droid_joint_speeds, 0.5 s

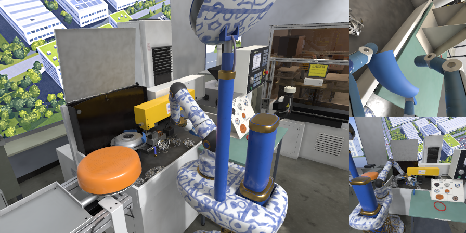R joints 12 48 -19 105 102 -42 22, 437 -415 249, -12 -84 -53, -89 -14 43, 82, tips 0 -63 146, 18 10 142, -52 35 146. Torso joints 558. Base. Camera -376 817 947, 59 -71 -38, -78 -63 -4

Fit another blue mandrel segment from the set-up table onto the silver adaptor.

[-0.40, -0.10, 0.14, 0.02, -0.05, -0.08, -0.05, 0.57, 0.000, 0.005, 0.000, 0.001, 0.000, 0.004, 0.006, -0.004, -0.002, 0.001, 0.000, 0.000, 0.000]
